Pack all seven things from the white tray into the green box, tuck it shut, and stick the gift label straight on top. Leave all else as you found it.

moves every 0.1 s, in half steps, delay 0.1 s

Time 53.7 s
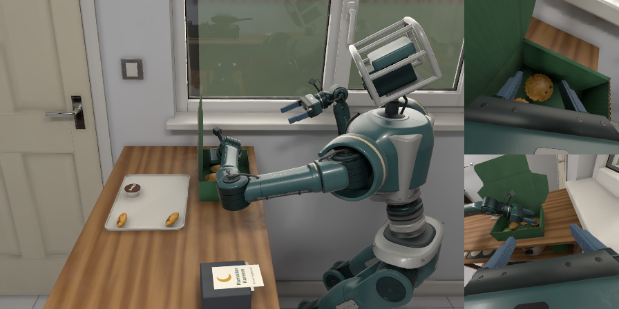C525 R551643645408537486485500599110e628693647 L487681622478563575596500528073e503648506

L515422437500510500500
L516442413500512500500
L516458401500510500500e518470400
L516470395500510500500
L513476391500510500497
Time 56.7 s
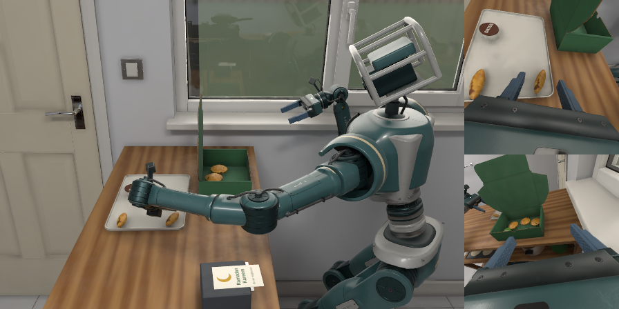C525 R551642645408537486485500599110e627693647 L453676529516564576598500480064e516637465

L502552530496508501500
L502556526496506503500
L499550518498504502497
L500540512
L501530506500502500497
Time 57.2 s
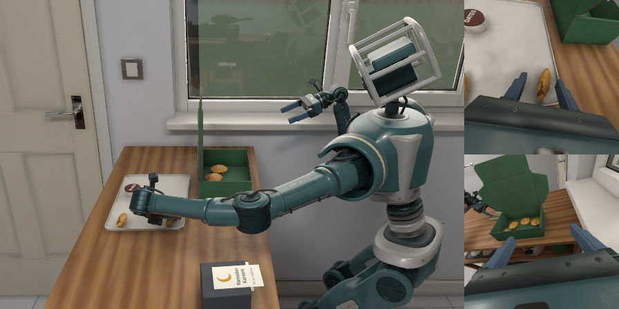C525 R551643645408537486485500599110e627693647 L453687534519565573597500475057e513640469

L500516502
L500506500500500500497
hold
L500500500500500500497
L500500500
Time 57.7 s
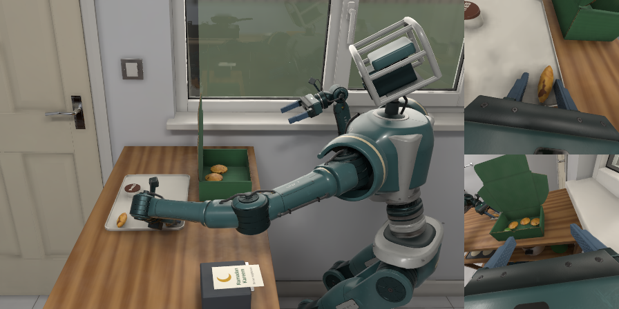C525 R551642645408537486485500599110e627693647 L453691535519565573597500474049e513642470

L500500500500500500497
hold
L500500500500500500497
hold
L500500500500500500497
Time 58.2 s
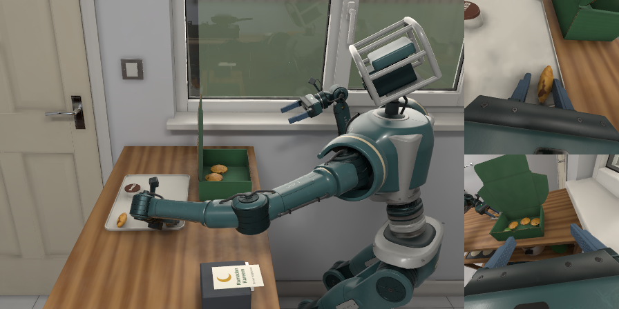C525 R551643645408537486485500599110e627693647 L453691535519565573597500474042e513642470

hold
L500500500500500500497
hold
L500500500500500500497
hold
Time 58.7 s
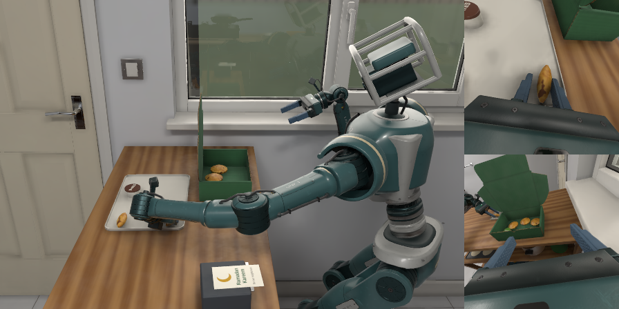C525 R551643645408537486485500599110e627693647 L453691535519565573597500474034e513642470

L500500500500500500497
hold
L500500500500500500497
hold
L500500500500500500497
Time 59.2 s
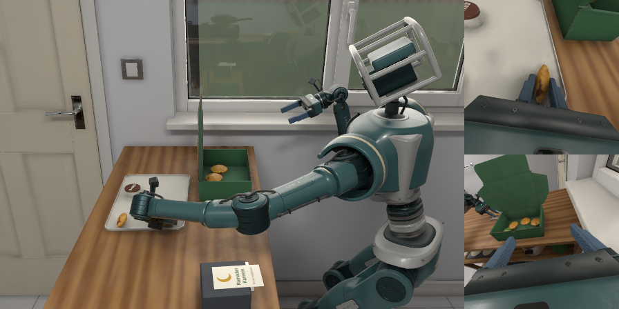C525 R551643645408537486485500599110e627693647 L453691535519565573597500474027e513642470

hold
L500500500500500500497
hold
L500498500
L500490500
L500480500
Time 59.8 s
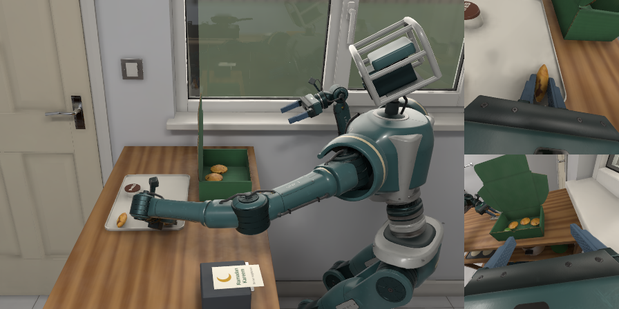C525 R551643645408537486485500599110e627693647 L453690535519565573597500474023e513642470

L500466500500500500497
L500456500500500500496
L500460500500500500508
L500472500
L500486500500500500508
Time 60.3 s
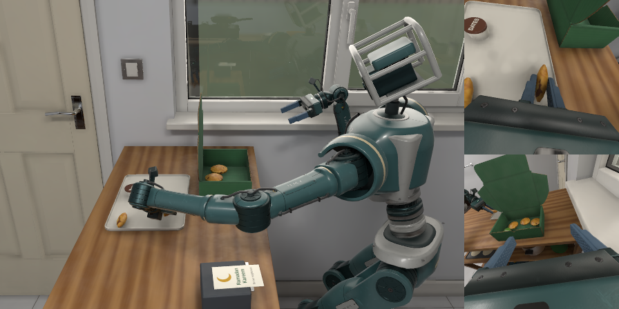C525 R551642645408537486485500599110e627693647 L453682535519565573597500474021e513640469

hold
hold
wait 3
L504486499496492499500
L512472500492484497500
L526464500489474495500
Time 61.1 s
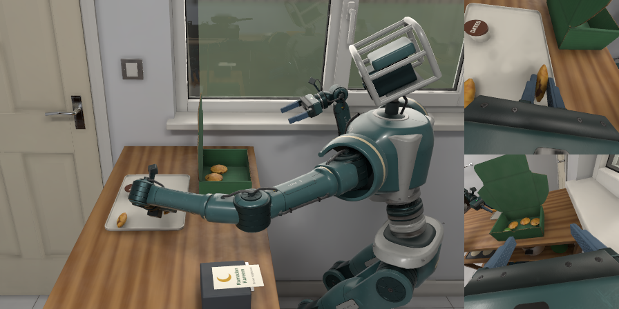C525 R551643645408537486485500599110e627693647 L454680535518566573597499476021e514639468

L543464504487468492500
L556468508487466492500
L563472515487468492500
L568478525487468492500
L569480535487466492500
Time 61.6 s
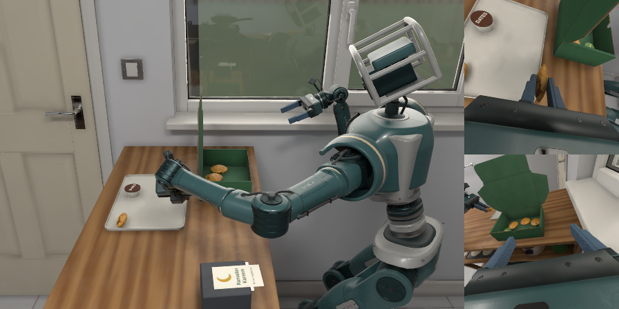C525 R551642645408537486485500599110e627693647 L466671537501575567599492507021e525633453

L567484545487466492500
L564486552487466492500
L561488560484466490500
L558488567484466490500
L551490578487466492500e446496560
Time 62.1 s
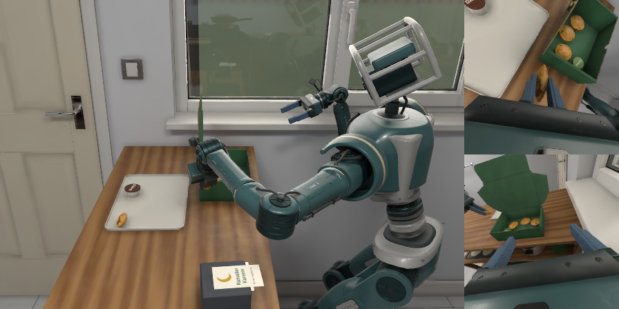C525 R551642645408537486485500599110e627693647 L481667549489582556593489535021e525632454

Re506498497 L546490584487466492500e436492578
Re504500501 L541492589485466492500e431488600
L537496594485464492500e433488616
L530496599487464492500
L524498600487466492500
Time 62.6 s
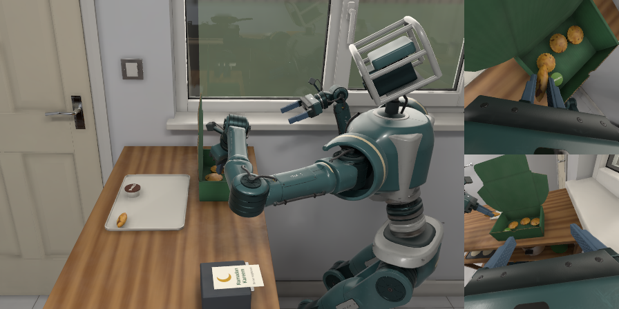C525 R551643645408537486485500599110e628693647 L493665571480589540577489562021e509630476

L518502602487466492500
L514506603487466492500
L509512596487466494500
L506518586487466494500
L503530566487466494500
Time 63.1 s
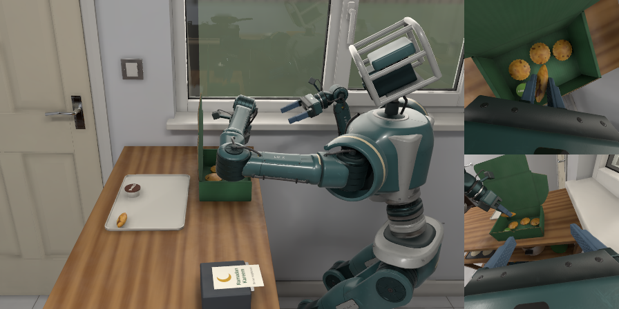C525 R551643645408537486485500599110e628693647 L497666597477595522554494584021e501627512

L501542548487468494500
L496558527491480495500
L493568511
L494570503
L496564501
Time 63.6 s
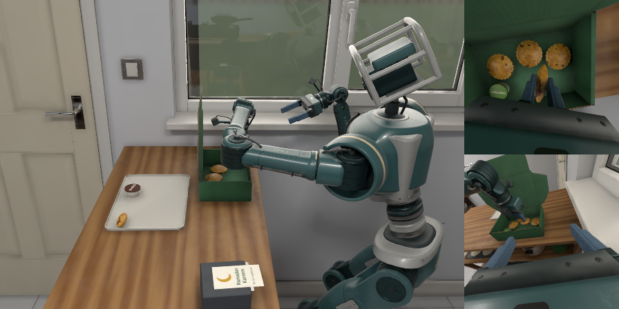C525 R551643645408537486485500599110e628693647 L497678608479597508534500594021e504630530

L504550499
L510538497
L515526494
L513522494500498500513
L510514497
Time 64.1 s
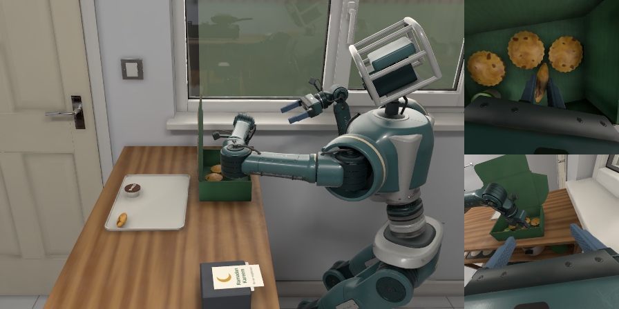C525 R551642645408537486485500599110e628693647 L498690608478597508535500594022e504636529

hold
hold
hold
hold
L500484500
L500464498e498474500
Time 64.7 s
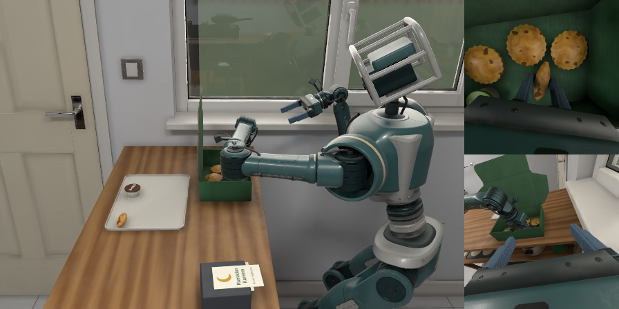C525 R551643645408537486485500599110e628693647 L500692607478597508534500594034e504637529

Re497500496 L500434498
L499416492500502502500
L495412466503504508500
L491426435506506511500
L484444411508506513500
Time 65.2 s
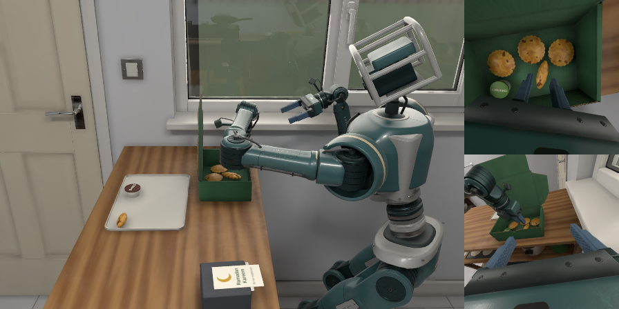C525 R551643645408537486485500599110e628693646 L499675605476597509535500594034e503628525

L480460400508506513503
L477470394506504511500
L473476393506504511506
L469480393506506511500
L465484396506506511506
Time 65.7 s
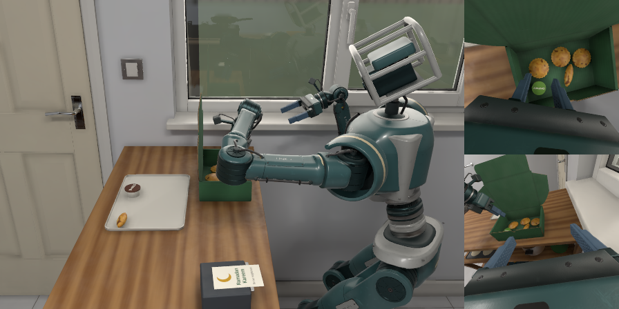C525 R551643645408537486485500599110e627693646 L494664579466592517540498592042e503625497

L459486397506506511500
L452488402508506513506
L442490405508506515500
L434494414508506515508
L419496428508508517500
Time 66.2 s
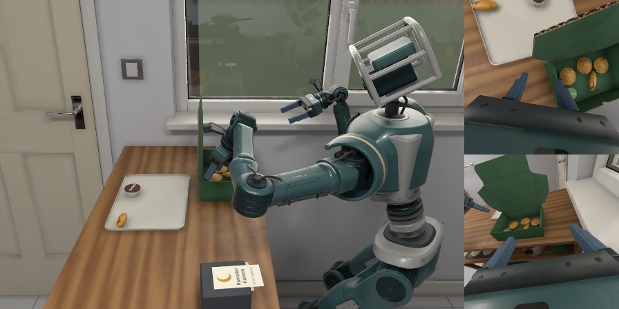C525 R551642645408537486485500599110e627693646 L481660550456586526546497589059e518630462

L405498445511508519508
L395502470511508521500
L389506497511508521507
L390510525511508519500
L395514545511508519506e461504542
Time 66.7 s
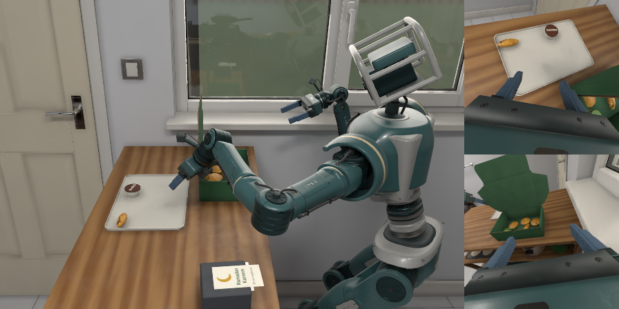C525 R551642645408537486485500599110e627693646 L455661541445574537553497585077e521632457

L403516560510508517500e455502553
L409516571510506517500e451506565
L416520578510506515500e452510573
L421522584508506515500
L429526583508506515500
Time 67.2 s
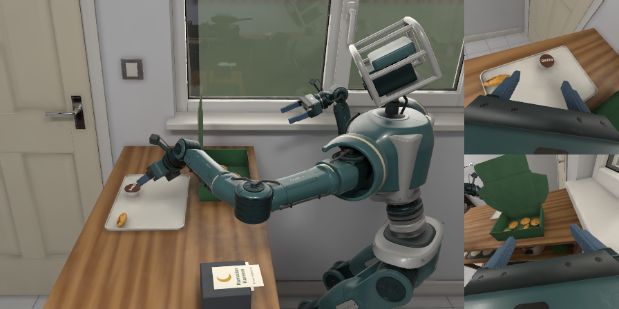C525 R551643645408537486485500599110e627693647 L431666557438563547559498581083e510634474

L440530577508506513500
L457532556508504511500
L475526538507504509500
L491516519
L497506508
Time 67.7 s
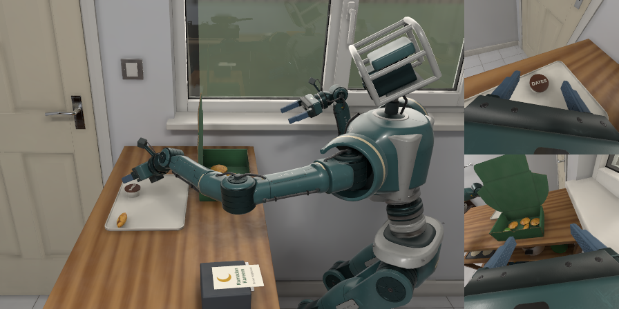C525 R551642645408537486485500599110e627693647 L419673571434553553563500578083e505638486

hold
hold
L497510505
L489522510
L482538515
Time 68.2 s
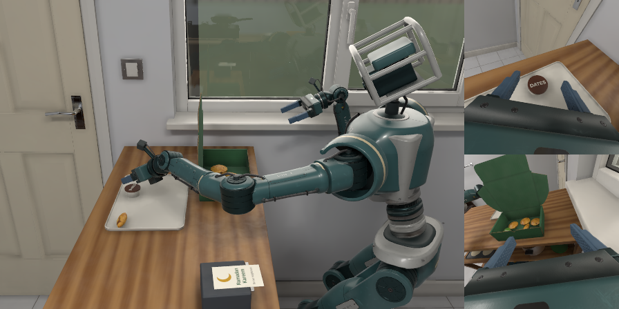C525 R551642645408537486485500599110e627693647 L418675572434553553563500578083e505639488

L480548517
L482550513
L487546510
L493538507
L496530503
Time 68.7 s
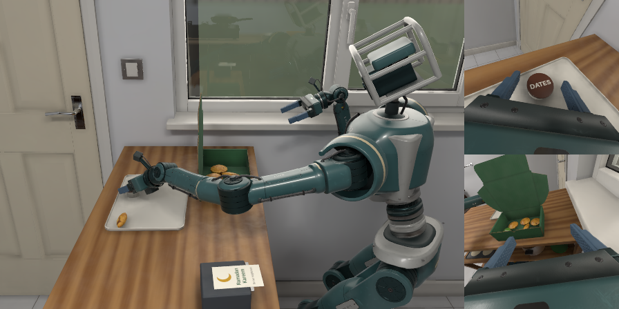C525 R551643645408537486485500599110e627693647 L414687575434553553563500578083e503644495

L498516500
hold
hold
L500498500500500500496
hold
